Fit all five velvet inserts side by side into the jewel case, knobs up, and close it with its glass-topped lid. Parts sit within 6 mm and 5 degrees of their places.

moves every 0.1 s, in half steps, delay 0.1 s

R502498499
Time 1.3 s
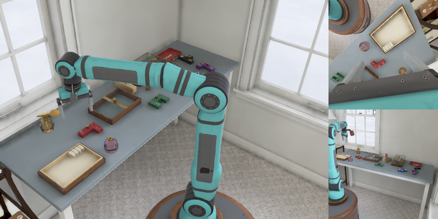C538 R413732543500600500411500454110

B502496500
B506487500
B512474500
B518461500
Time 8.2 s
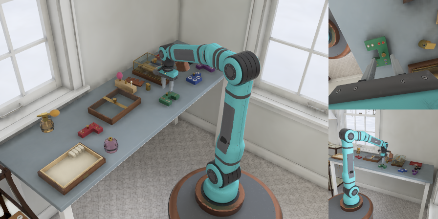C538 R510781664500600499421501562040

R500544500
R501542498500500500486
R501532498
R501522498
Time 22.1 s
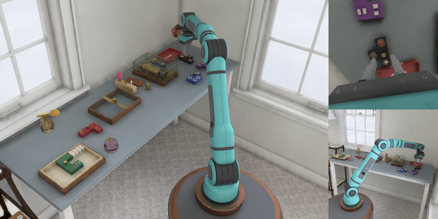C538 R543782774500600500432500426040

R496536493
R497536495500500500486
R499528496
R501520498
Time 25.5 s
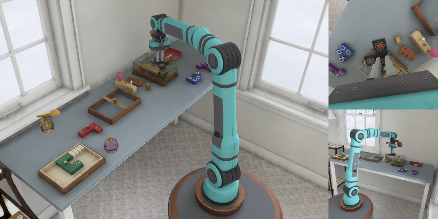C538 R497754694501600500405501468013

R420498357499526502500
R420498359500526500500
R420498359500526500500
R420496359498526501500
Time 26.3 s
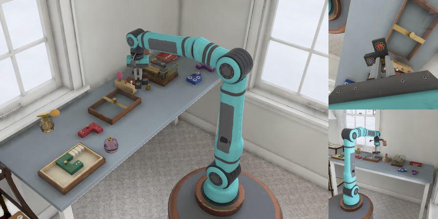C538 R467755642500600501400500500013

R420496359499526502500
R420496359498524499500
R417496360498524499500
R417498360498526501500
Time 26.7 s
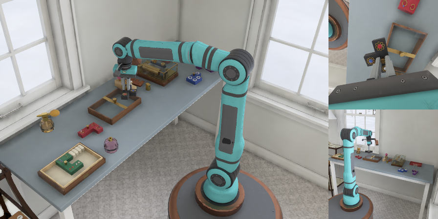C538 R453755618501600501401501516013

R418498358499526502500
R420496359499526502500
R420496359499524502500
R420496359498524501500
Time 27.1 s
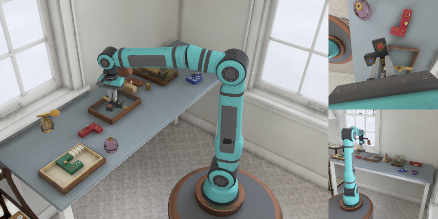C538 R441755596500600501404500529013

R418498358498526501500
R418498358498526501500
R418504358498526499500
R420520359498524499500
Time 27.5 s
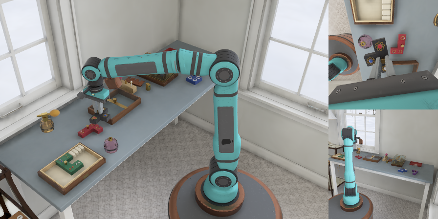C538 R427755572500600501410500544013

R421544361500524500500
R426576373499522502500
R434598388499520502500
R450606416498516501500
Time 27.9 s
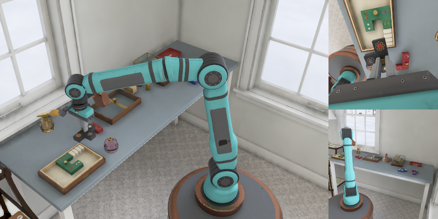C538 R413766547500600501418500557013

R465594441
R483566468498506501500
R492538485
R497514495
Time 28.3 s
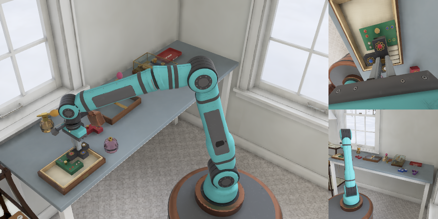C538 R408779539500600500421500561013

hold
hold
R502498501
hold
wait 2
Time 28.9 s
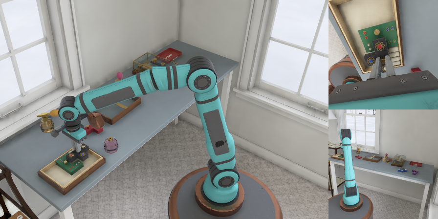C538 R408781539500600500421500561013

R504496501
R506496502
hold
hold
hold
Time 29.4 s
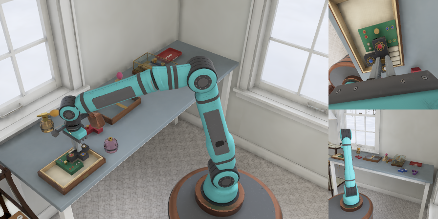C538 R408781539500600500421500561013

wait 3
R502498499
R501500498502500501500
R501504498
R500508500
R502510501
R502510501
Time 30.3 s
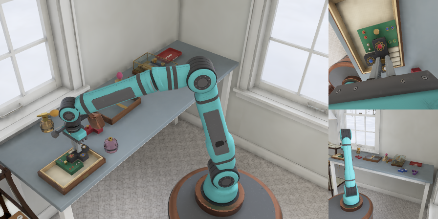C538 R408782539500600501421500561013

R502510499
R502512499
R502512499
R502512501
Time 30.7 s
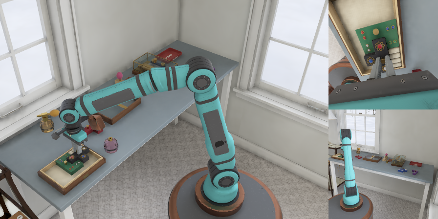C538 R408784539500600501421499561013

R502510501
R502510501
R502510499
R502508499
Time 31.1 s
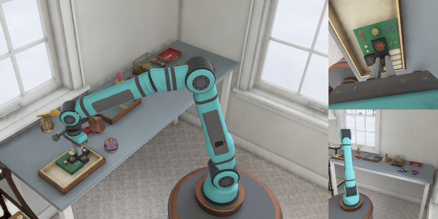C538 R408787539500600501421500561013

R502504499
hold
hold
R502500499500500500512
hold
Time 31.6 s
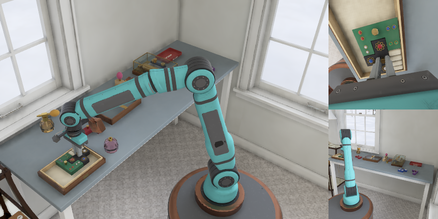C538 R408788539500600501421499561013

hold
hold
R502492501
R502482501
R503462509
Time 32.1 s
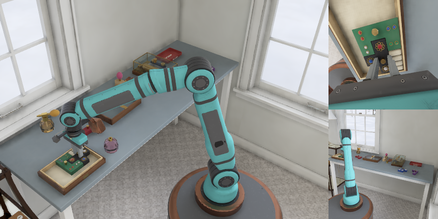C538 R408788539500600501421499561025

R505434526
R504416556500500500515
R504414591
R505434621500502500500
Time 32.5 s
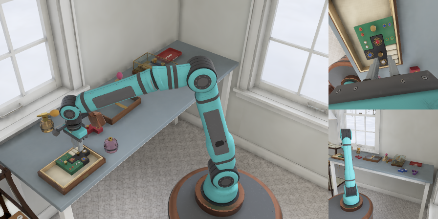C538 R408779543500600501421499562026

R507458642
R507488648
R508516647500502500500
R507540634
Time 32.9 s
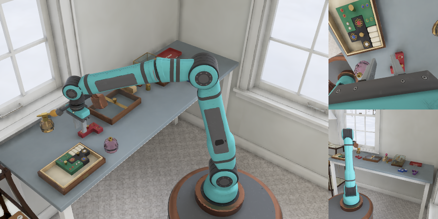C538 R409771569500600500422500562040

R508554613
R506552583502502501500
R503538551
R503522524
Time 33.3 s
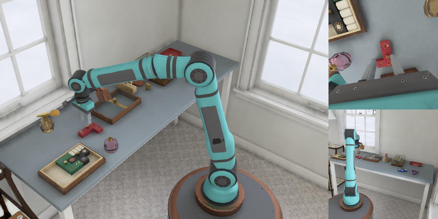C538 R410779586500600499422500563040

R502508509
hold
hold
hold
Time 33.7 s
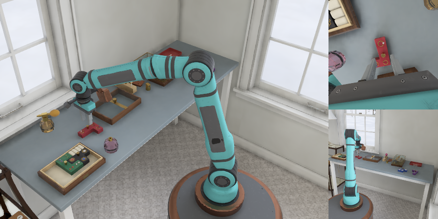C538 R410782590500600500423500563040

R502512501
R502528501
R502540501498500499500
R502540499498500499486
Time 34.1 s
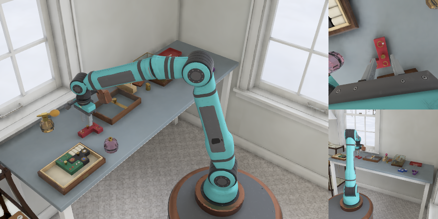C538 R410786590500600500423500563040

R502530499
R502520499
hold
hold
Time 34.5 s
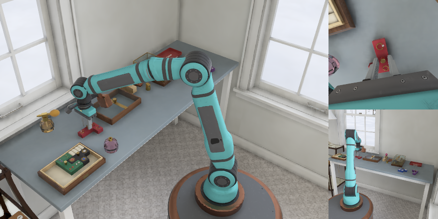C538 R410790590500600499423501563026

hold
R502498499500500500474
hold
hold
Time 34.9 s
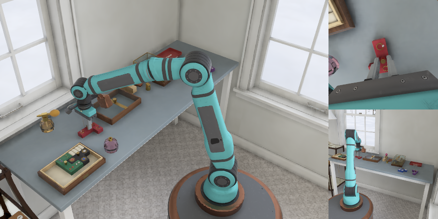C538 R410791590500600499423501563013

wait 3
R502486499
R503470497500498500500
R501438490502488501500
R500412479502478501500
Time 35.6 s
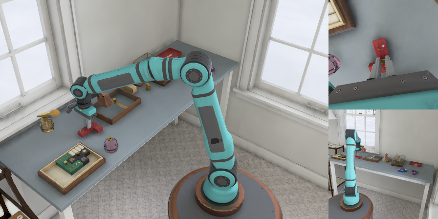C538 R410788590501600499422501563013

R499398462500458500500
R500404446500442500500
R499430433500428500500
R497456426499422502500
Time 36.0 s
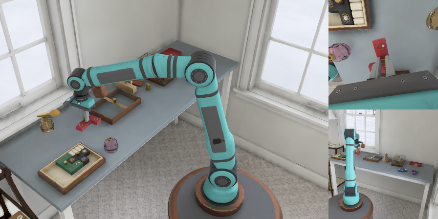C538 R409773583501600500409501541013

R500480425499420502500
R498490424499418502500
R500496425500418500500
R498496424500418500500
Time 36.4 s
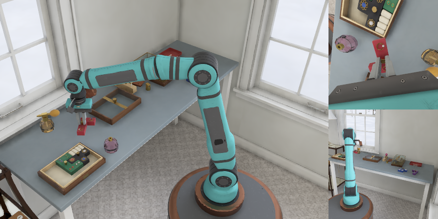C538 R409769570500600500400500493013

R498498424500418500500
R498498424500418500500
R500498423500418500500
R500496423498418499500
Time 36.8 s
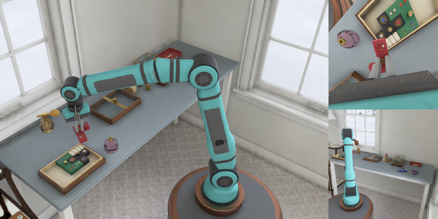C538 R408769557500600501416501446013

R500496425498418499500
R498496424498418499500
R498498424500418500500
R498496422499418502500
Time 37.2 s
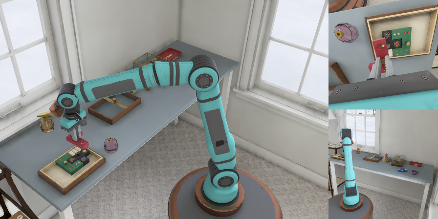C538 R407769542501600501457501410013

R500496425499418502500
R500496425498418501500
R498496424500418500500
R498496424500418500500
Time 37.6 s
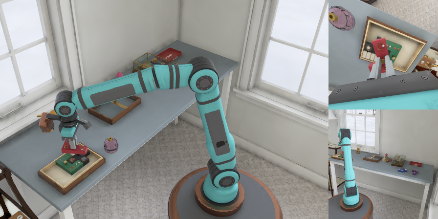C538 R407769529500600501505501400013

R498498424500418500500
R500502425498418499500
R499516427498420499500
R498530430500424500500
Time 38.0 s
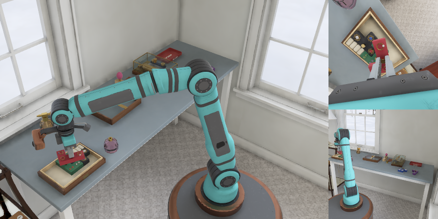C538 R406770518500600501547501412013

R499546441500436500500
R500552452500450500500
R501544469500468500500
R501528482500482500500
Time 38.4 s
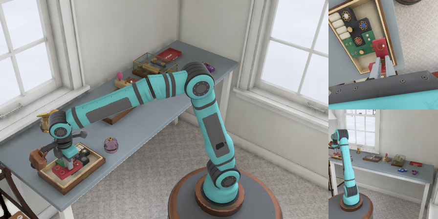C538 R405779507500600501577501436013

R502510492500492500500
hold
hold
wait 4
R502498501
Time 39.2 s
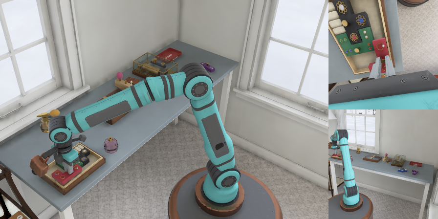C538 R406780507500600501579501439013

R504502501
R504506501
R504508499
R502510499
R502510499
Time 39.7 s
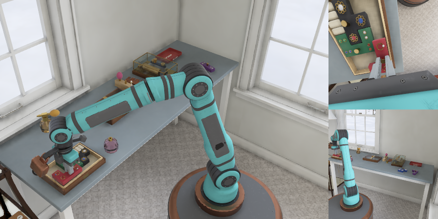C538 R406782507500600501579501439013

R502512499
R502512499
R502512499
R502510501
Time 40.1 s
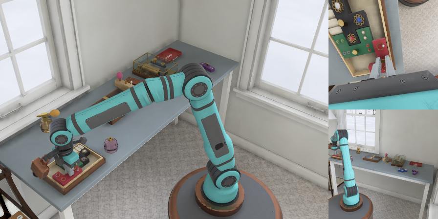C538 R406784507500600501579501439013

R502510501
R502510501
R502512499
R502510499
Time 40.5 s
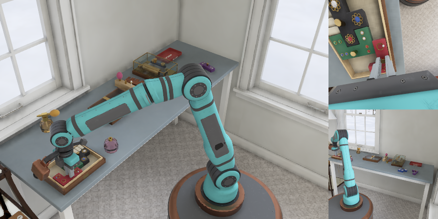C538 R406786507500600501579501439013

hold
hold
R502500499498500499512
hold
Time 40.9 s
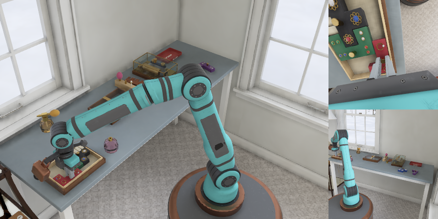C538 R406788507500600501579501439013

hold
hold
hold
R502492501
R502484501
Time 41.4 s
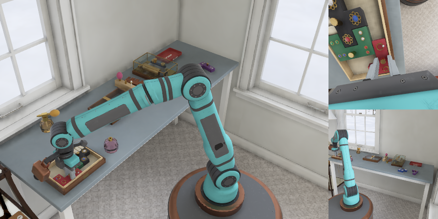C538 R406788507500600500579500439025

R505470506
R511456512500498500515
R527444535
R546440562
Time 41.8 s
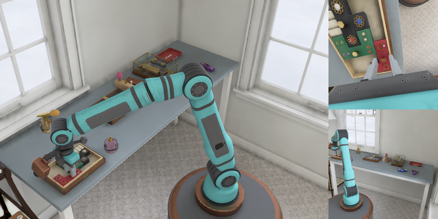C538 R406783508500600500580500440040

R568442594
R582446615501498502500
R591456628502496501500
R593466633
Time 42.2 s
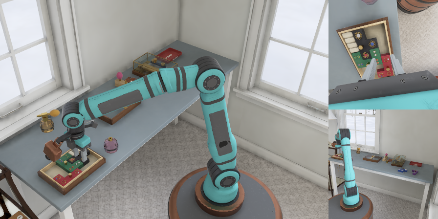C538 R418774524500600500580500440040

R593480633501496498500
R595488633
R595494633500496500500
R597496636
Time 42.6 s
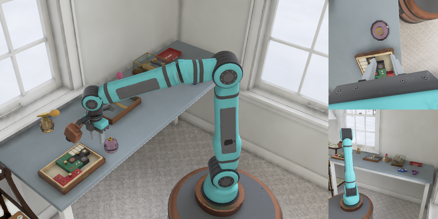C538 R433771547500600500582500442040

R595498635502496501500
R595498635
R595498635502496499500
R595498635
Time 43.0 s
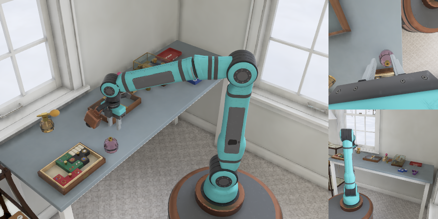C538 R449770570499600499583500444040

R597498636502496499500
R595498635
R597498636
R594498637502498499500
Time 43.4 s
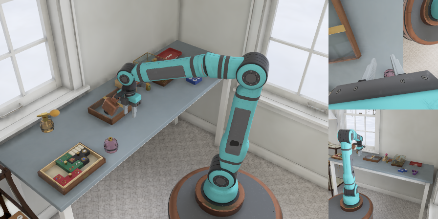C538 R465770593499600500584500446040

R594498637502496499500
R594498637
R594498637501496498500
R597498636
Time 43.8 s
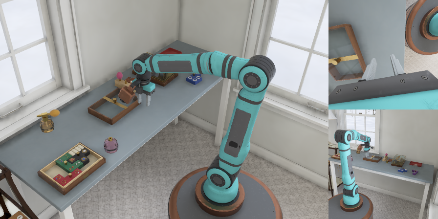C538 R483770620499600500585500447040

R595498635502496499500
R595498635
R594498637502496499500
R596498638
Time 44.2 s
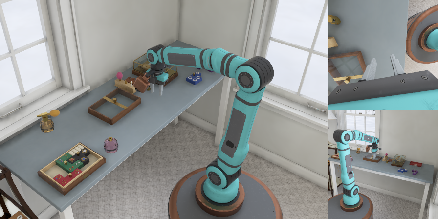C538 R499770643499600500586501449040

R596498640501496498500
R596498638
R594498637502496499500
R594500637
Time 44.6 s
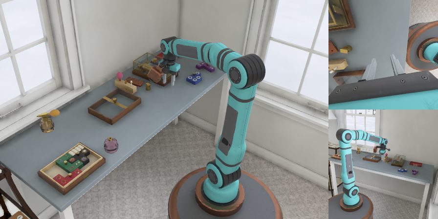C538 R514770663499600499587500451040

R594502637
R594506637501498498500
R594516637501496498500
R594526637
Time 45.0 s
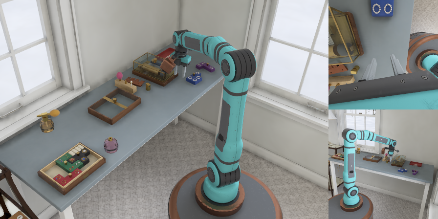C538 R529771687499600499588501452040

R593536635502496499500
R589542627
R576540609
R561536589501498498500
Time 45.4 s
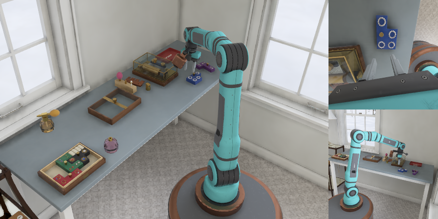C538 R545777709499600499589501454040

R538524560
R523514534
R509504513502500499500
hold
